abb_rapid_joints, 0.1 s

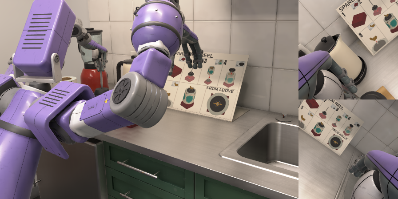R joints 58 111 26 103 113 -97 21, 352 -386 307, 0 0 -100, 100 0 0, 96, tips 15 -12 123, 21 106 124, 4 106 125, -13 107 122. L joints 144 51 -73 101 -95 93 -138, 540 190 219, -1 0 -100, -99 14 1, 0, tips 16 -38 124, 24 -53 126, 6 -53 126, -10 -42 56. Torso joints 324. Base. Camera -388 -886 482, 73 62 -29, 64 -77 -4
T_ROB_R: MoveAbsJ [58.3,110.5,25.6,103.3,112.6,-97.1,21.5], vmax, fine, tool0;
T_ROB_R: g_MoveTo 96.0;
T_ROB_R: Set_thumb [14.9,-12.0,123.1];
T_ROB_R: Set_index [21.1,105.6,124.2];
T_ROB_R: Set_middle [3.9,106.3,125.3];
T_ROB_R: Set_ring [-12.6,106.7,121.6];
T_ROB_L: MoveAbsJ [144.4,50.5,-73.3,100.8,-95.3,92.7,-137.9], vmax, fine, tool0;
T_ROB_L: g_MoveTo 0.3;
T_ROB_L: Set_thumb [15.7,-37.7,124.2];
T_ROB_L: Set_index [24.2,-52.6,125.9];
T_ROB_L: Set_middle [6.4,-53.4,125.9];
T_ROB_L: Set_ring [-10.0,-42.1,55.8];
Set_torso [324.1];
Set_base [0.0,0.0,0.0];

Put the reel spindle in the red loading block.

T_ROB_R: MoveAbsJ [58.3,110.5,25.5,103.3,112.6,-97.1,21.4], vmax, fine, tool0;
T_ROB_L: MoveAbsJ [144.5,49.3,-73.3,101.2,-95.5,92.9,-136.4], vmax, fine, tool0;
T_ROB_L: g_MoveTo 0.0;
T_ROB_L: Set_thumb [16.4,-46.5,121.6];
T_ROB_L: Set_index [22.9,-48.4,124.4];
T_ROB_L: Set_middle [6.1,-48.6,123.7];
T_ROB_L: Set_ring [-10.0,-42.2,55.7];
Set_base [0.0,0.1,0.0];
